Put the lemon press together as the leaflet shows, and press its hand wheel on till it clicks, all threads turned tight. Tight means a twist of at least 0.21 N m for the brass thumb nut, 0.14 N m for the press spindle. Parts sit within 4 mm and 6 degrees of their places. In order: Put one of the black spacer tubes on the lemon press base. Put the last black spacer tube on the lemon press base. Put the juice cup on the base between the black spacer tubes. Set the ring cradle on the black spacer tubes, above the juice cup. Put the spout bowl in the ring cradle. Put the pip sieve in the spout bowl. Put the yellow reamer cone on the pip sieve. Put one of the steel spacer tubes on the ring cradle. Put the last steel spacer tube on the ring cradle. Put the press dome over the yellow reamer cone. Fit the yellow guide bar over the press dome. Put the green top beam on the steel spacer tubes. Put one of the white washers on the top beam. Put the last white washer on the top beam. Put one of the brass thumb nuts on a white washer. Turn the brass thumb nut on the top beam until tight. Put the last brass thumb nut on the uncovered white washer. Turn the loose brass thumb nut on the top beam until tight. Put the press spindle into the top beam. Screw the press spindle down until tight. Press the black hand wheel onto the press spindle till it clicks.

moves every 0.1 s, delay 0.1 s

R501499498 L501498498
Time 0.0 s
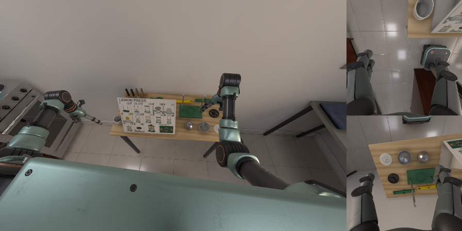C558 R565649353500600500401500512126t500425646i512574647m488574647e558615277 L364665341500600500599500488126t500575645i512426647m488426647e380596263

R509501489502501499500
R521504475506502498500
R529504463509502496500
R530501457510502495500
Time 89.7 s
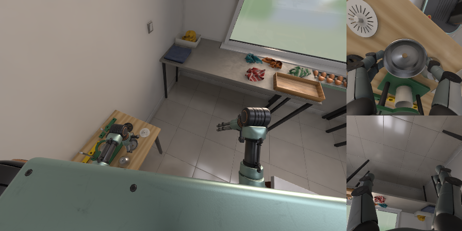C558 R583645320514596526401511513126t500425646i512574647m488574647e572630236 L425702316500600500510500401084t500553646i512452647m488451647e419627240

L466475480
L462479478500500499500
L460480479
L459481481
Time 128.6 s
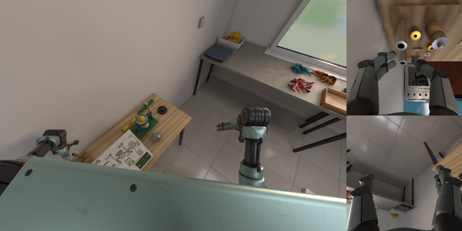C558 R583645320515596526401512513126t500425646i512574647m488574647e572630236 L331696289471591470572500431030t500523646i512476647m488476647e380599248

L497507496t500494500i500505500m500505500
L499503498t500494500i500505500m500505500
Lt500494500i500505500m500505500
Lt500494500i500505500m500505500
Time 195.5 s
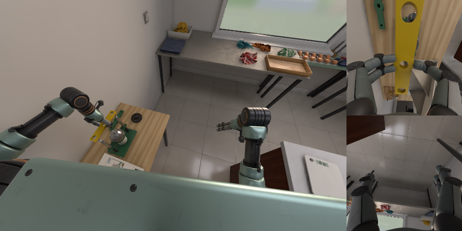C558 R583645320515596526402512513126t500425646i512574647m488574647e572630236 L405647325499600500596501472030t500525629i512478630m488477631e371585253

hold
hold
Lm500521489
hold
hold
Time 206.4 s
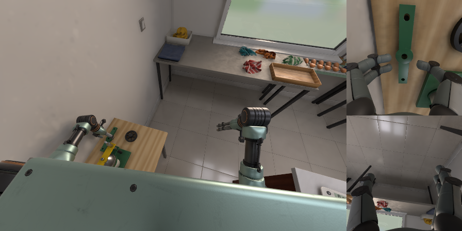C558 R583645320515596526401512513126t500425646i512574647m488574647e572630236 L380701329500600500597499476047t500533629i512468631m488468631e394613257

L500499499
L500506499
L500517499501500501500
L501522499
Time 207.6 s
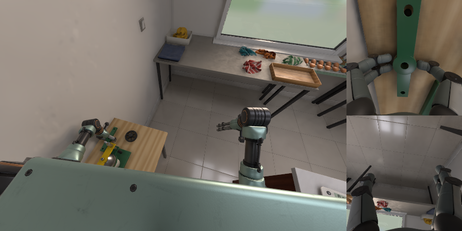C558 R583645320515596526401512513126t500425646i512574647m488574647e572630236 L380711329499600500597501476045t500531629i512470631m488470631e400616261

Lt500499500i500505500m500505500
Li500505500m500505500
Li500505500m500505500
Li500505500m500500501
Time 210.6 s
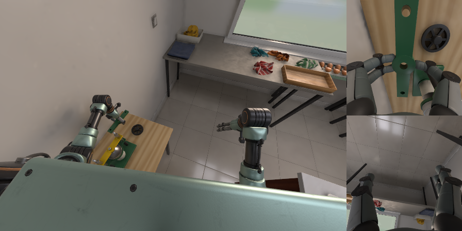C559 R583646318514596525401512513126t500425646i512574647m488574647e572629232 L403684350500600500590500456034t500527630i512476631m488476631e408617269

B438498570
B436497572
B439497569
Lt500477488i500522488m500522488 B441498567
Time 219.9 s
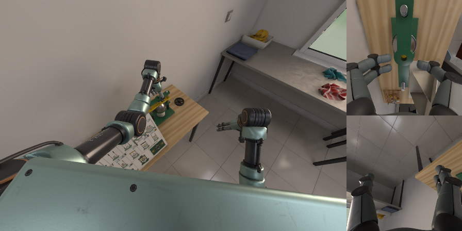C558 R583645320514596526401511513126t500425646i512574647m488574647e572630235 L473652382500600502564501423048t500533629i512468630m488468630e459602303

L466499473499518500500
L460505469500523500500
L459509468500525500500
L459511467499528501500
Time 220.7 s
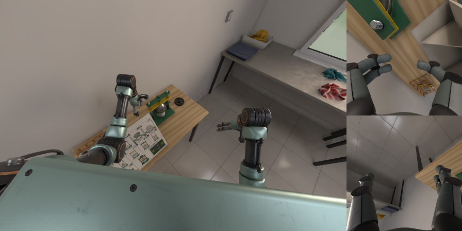C558 R583645320514596526401511513126t500425646i512574647m488574647e572630236 L443656358500600501498501400048t500533629i512468630m488468630e434621281

L461512468499534500500
L462511468499535500500
L462511469500536500500
L462511469500536500500
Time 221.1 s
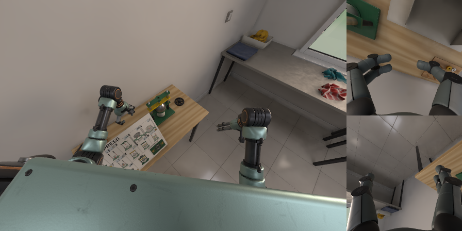C558 R583645320514596526401511513126t500425646i512574647m488574647e572630236 L426662344500600500448500414048t500533629i512468630m488468630e414621267

L463511470499535500500
L463512470499535500500
L463513470500535500500
L463514469500535500500
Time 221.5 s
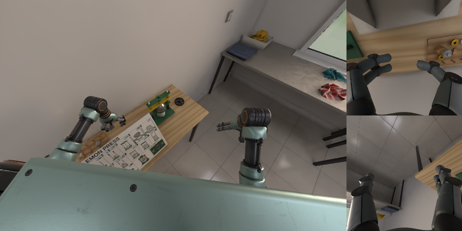C558 R583645320514596526401512513126t500425646i512574647m488574647e572630236 L409667331500600500411500454048t500533629i512468630m488468630e392612253

L461515469500536500500
L462516471500534500500
L462517470500534500500
L463518471500533500500
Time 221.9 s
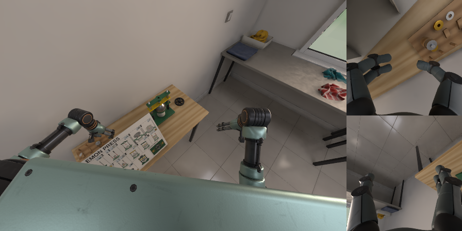C558 R583645320515596526401512513126t500425646i512574647m488574647e572630236 L392675318500600500400500506048t500533629i512468630m488468630e375593244

L462520471500532500500
L462520472500529500500
L462521472500527500500
L464522473500525500500
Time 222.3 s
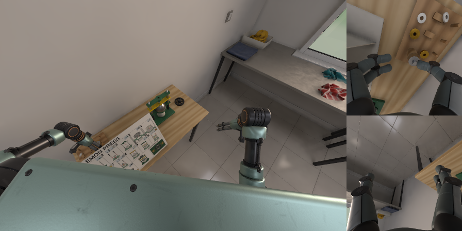C558 R583645320515596526401512513126t500425646i512574647m488574647e572630236 L375684305500600500414500551048t500533629i512468630m488468630e368578242

L464524473500523500500
L469524476500519500500
L478521483501514501500
L488514490501508501500
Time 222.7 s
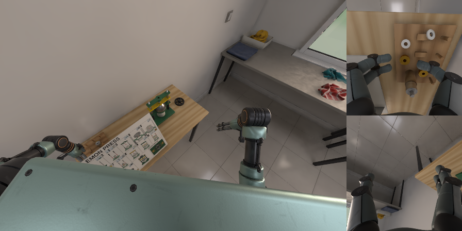C558 R583645320515596526401512513126t500425646i512574647m488574647e572630237 L360694294500600500436501577048t500533629i512468630m488468630e370581237

L496505495
hold
hold
L501499499500501500500
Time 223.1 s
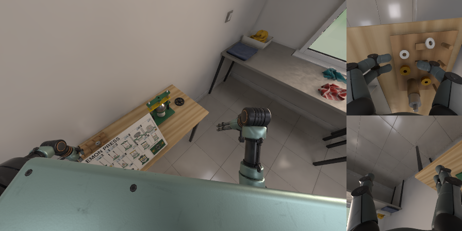C558 R583645320515596526401512513126t500425646i512574647m488574647e572630237 L356698292500600500441500581048t500533629i512468630m488468630e371585236

hold
hold
hold
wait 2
L502498500
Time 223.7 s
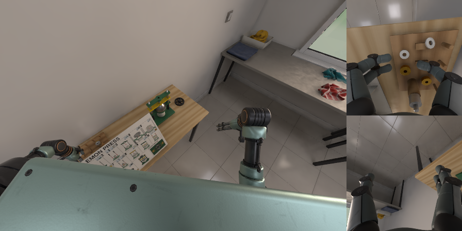C558 R583645320515596526401512513126t500425646i512574647m488574647e572630237 L356698292500600500442500582048t500533629i512468630m488468630e372585236

hold
hold
L501500499i500501500m500501500
L501505499t500496500i500505500m500505500
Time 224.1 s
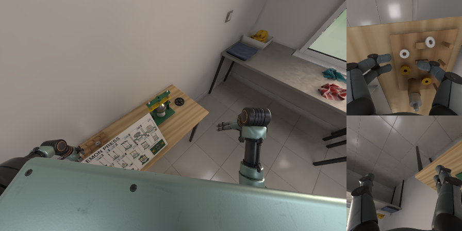C558 R583645320515596526401512513126t500425646i512574647m488574647e572630237 L357698292500600500442500582048t500533629i512468630m488468630e371585236

L501510499
L501513499i500505500m500505500
L501514499500499500500t500494500i500505500m500505500
L501512499i500505500m500505500
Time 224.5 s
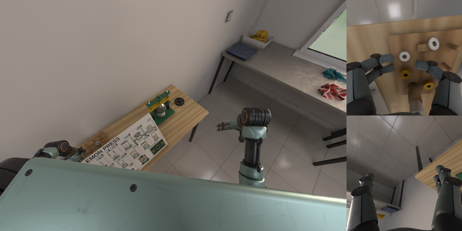C558 R583645320515596526401512513126t500425646i512574647m488574647e572630237 L357703292500600500442500581039t500529629i512473630m488473630e375591235

L501510499i500505500m500505500
L501508499t500498500i500505500m500505500
L501506499t500498500i500505500m500505500
L501503499t500497500i500505500m500505500
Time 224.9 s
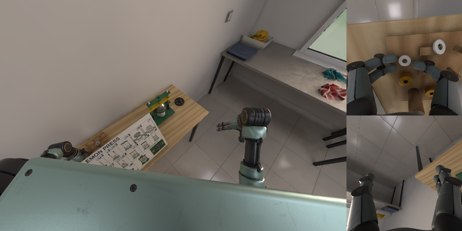C558 R583645320515596526401512513126t500425646i512574647m488574647e572630237 L357708292500600500441500581029t500525629i512479630m488479630e379597236

Lt500496500i500505500m500505500
Lt500496500i500505500m500505500
Lt500496500i500505500m500505500
Lt500496500i500505500m500505500
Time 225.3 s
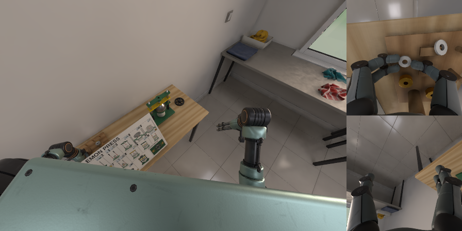C558 R583645320515596526401512513126t500425646i512574647m488574647e572630237 L357709292500600500441500581020t500521630i512484630m488484630e379598236

Lt500501500i500499500m500505500
Li500500499m500505500
Lt500498499i500502499m500500499
Lt500495498i500504499m500501499
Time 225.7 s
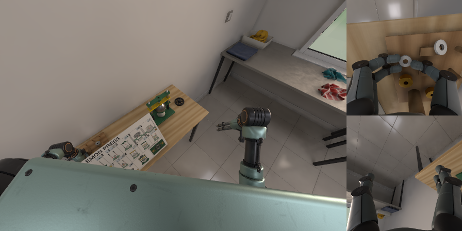C558 R583645320515596526401512513126t500425646i512574647m488574647e572630237 L357709292500600500441500581017t500521630i512485630m488489631e379598236

Lt500496498i500503499m500499499
Lt500497499
L500500499
Lm500501500
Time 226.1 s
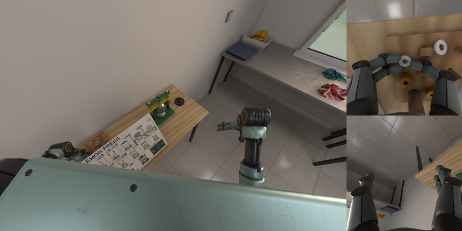C558 R583645320515596526401512513126t500425646i512574647m488574647e572630237 L357709292500600500441500581016t500520630i512485631m488488630e379598236

hold
Lt500497499
Li500504498m500502499
L500497499t500496499
L500494499i500505498
L505485502
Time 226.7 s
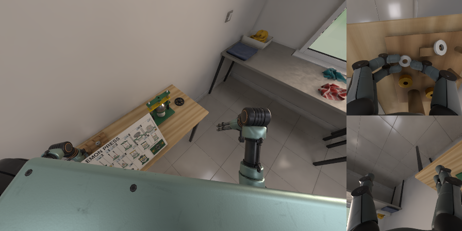C558 R583645320515596526401512513126t500425646i512574647m488574647e572630237 L357709292500600500441500581016t500520630i512485631m488488630e379598236

L513474508t500496498
L522467514
L531464519
L536466522
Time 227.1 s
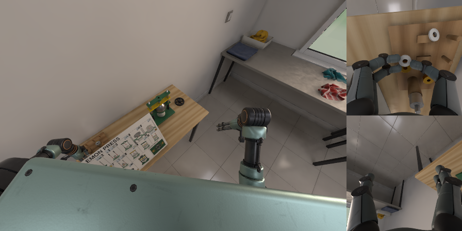C558 R583645320515595526402512513126t500425646i512574647m488574647e572630237 L362699296500600500441500581016t500520630i512485631m488488630e374589236

L539470524500500500500
L540477526
L540485530
L536492530501500500500
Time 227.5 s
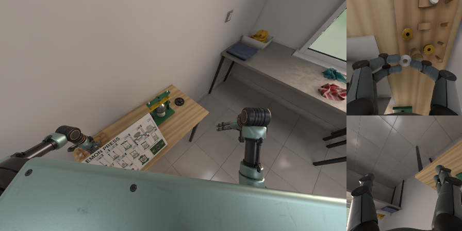C558 R583645320515596526402512513126t500425646i512574647m488574647e572630236 L378686307499600500441499581016t500520630i512485631m488488630e371586239

L530494526
L519495517
L508497507
hold
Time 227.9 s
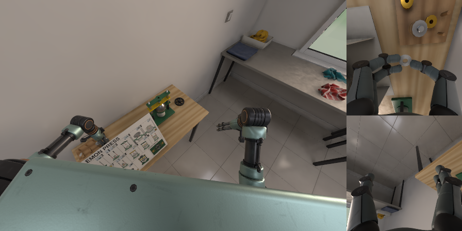C558 R583645320515596526401512513126t500425646i512574647m488574647e572630236 L390684318499600501441499581016t500520630i512485631m488489630e381601242

hold
hold
L501499499
B503497500
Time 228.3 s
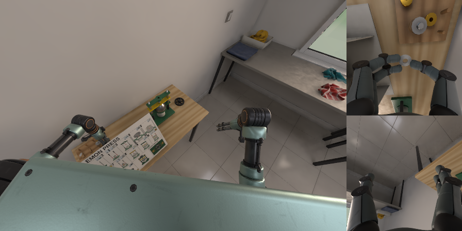C558 R583645320515595526401512513126t500425646i512574647m488574647e572630236 L391684319499600501441499581016t500520630i512485631m488489630e381601243

B511490499
B520483498
B521482498
B514488499
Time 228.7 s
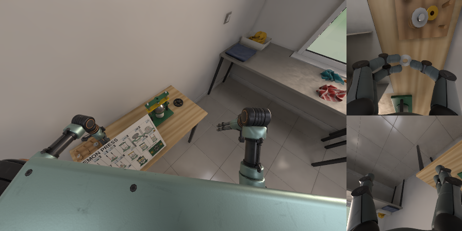C558 R584645321515595526402512513126t500425646i512574647m488574647e575630238 L392684320500600502441499581016t500520630i512485631m488489630e384602245

hold
hold
hold
hold
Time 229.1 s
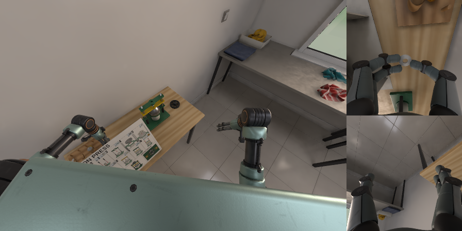C558 R583646319514596526401511513126t500425646i512574647m488574647e570629234 L390683317499600501441499581016t500520630i512485631m488489630e379601240

hold
hold
hold
hold
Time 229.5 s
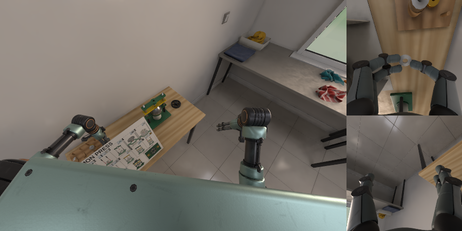C558 R584645320515596526402512513126t500425646i512574647m488574647e573630237 L391684319499600501441499581016t500520630i512485631m488489630e382602243

hold
R499498497 L499499497
R500502499 L500502499i500506497
R502509500e499509501 L501508500e501511501
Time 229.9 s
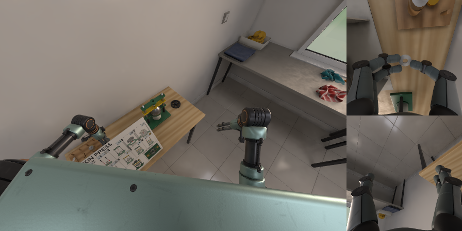C558 R583645320515595526401512513126t500425646i512574647m488574647e573630237 L391684319499600501441499581016t500520630i512485631m488489630e382601243

R502518500e500518501 L502516500e500518500
R501523499e500522499 L502522500m500500501e501523500
R500524499e499522498 L501524499e503525500
R500522498e499521499 L500522498e502522500
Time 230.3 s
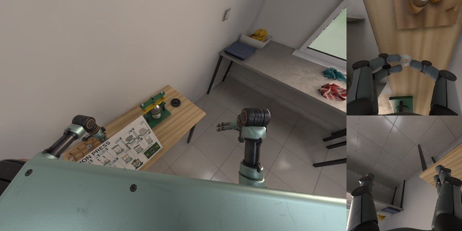C558 R583646320515596526401512513126t500425646i512574647m488574647e572630236 L391685319499600501441499581016t500520630i512485631m488489630e382603243

R500520498e500520500 L500519499t500497498i500505497m500501499e500521500
R501517499e501520502 L500516499t500498499i500504498m500500499e498519500
R501510499e501517504 L501510499e496512501
hold
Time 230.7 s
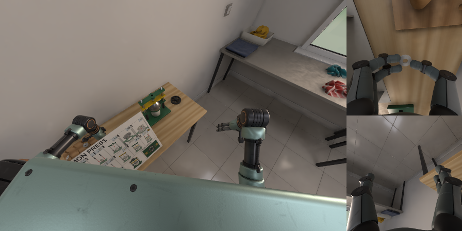C558 R583647320515595526401512513126t500425646i512574647m488574647e572630236 L391685319499600501441499581016t500520630i512485631m488489630e382603243

hold
hold
hold
hold
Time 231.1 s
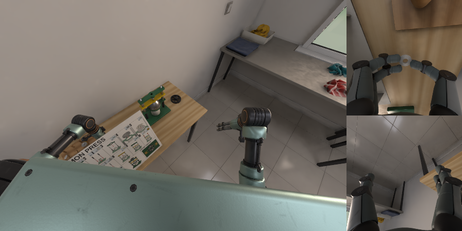C558 R583645320515595526402512513126t500425646i512574647m488574647e572630236 L391684319499600501441499581016t500520630i512485631m488489630e382602243

L506488512
L511476525
L509468533
L504465536
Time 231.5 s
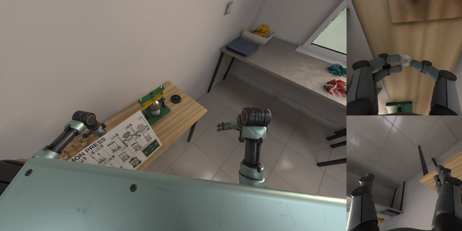C558 R583645320515596526402512513126t500425646i512574647m488574647e572630237 L393679324499600501441499581016t500520630i512485631m488489630e383603247

L501465536
L501465538501500501500
L502466538
L506467538
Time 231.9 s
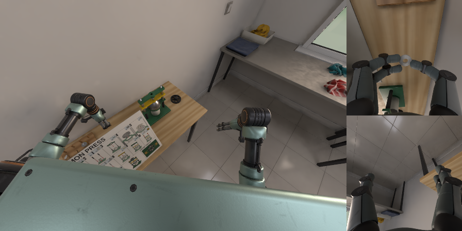C558 R583645320515596526402512513126t500425646i512574647m488574647e572630236 L394664341499600501441498581016t500520630i512485631m488489630e388606260

L512468538
L518470538501500501500
L524474535
L529476533
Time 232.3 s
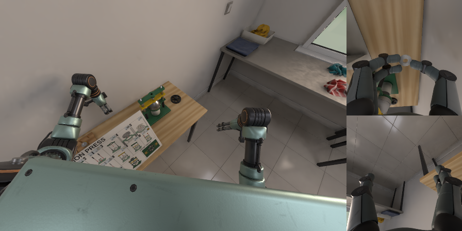C558 R583645320515596526402512513126t500425646i512574647m488574647e572630236 L398650358499600502441498581016t500520630i512485631m488489630e399608279

L534477531
L538479529501500501500
L541482526
L543484524
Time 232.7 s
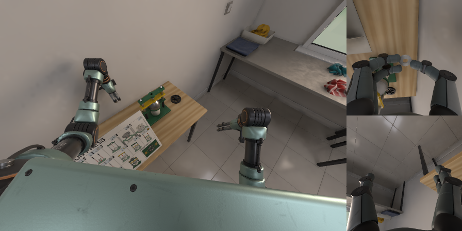C558 R583645320515596526402512513126t500425646i512574647m488574647e572630236 L412641372498600502441497581016t500520630i512485631m488489630e415606295

L545485521502500501500
L545486517
L548487515
L549488513
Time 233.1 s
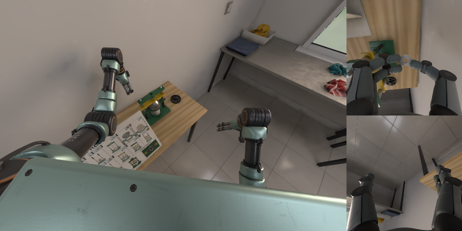C558 R583645320515596526402512513126t500425646i512574647m488574647e572630236 L432635382497600504441495581016t500520630i512485631m488489630e432602304

L549489510501500500500
L550489508
L550491507
L549492505
